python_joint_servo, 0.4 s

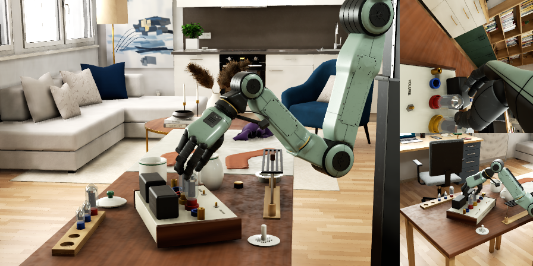R joints 4 9 127 3 -90 -46, 597 -40 169, 27 -41 -87, 84 54 0, 47, tips 19 23 149, 31 89 150, 8 89 150, -13 48 80. Torso joints 602. Base. Camera 1220 1371 548, -41 -89 -18, -91 42 -1
arm.servo_j([0.074, 0.152, 2.223, 0.053, -1.576, -0.800])
arm.gripper.move(0.047)
arm.move_thumb(0.019, 0.023, 0.149)
arm.move_index(0.031, 0.089, 0.150)
arm.move_middle(0.008, 0.089, 0.150)
arm.move_ring(-0.013, 0.048, 0.080)
torso.move(0.602)
base.move(0.000, 0.000, 0.000)

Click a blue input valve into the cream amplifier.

arm.servo_j([0.100, 0.293, 2.140, 0.069, -1.636, -0.816])
arm.gripper.move(0.038)
arm.move_thumb(0.020, 0.032, 0.148)
arm.move_index(0.030, 0.083, 0.149)
arm.move_middle(0.008, 0.085, 0.149)
arm.move_ring(-0.013, 0.049, 0.079)
